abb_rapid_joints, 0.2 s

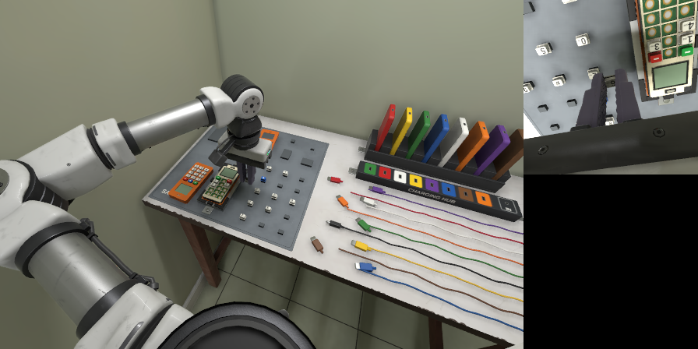R joints -49 99 83 119 79 92 146, 651 -85 57, 0 0 -100, 60 80 0, 11. Torso joints 524. Base. Camera 247 -19 513, 66 -17 -74, -25 -97 0
MoveAbsJ [-48.7,98.7,82.8,118.8,78.9,92.0,145.9], vmax, fine, tool0;
g_MoveTo 11.4;
Set_torso [524.2];
Set_base [0.0,0.0,0.0];

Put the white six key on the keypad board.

MoveAbsJ [-55.1,97.8,82.7,119.4,79.5,92.6,151.7], vmax, fine, tool0;
g_MoveTo 8.7;
Set_base [0.0,-0.1,0.0];
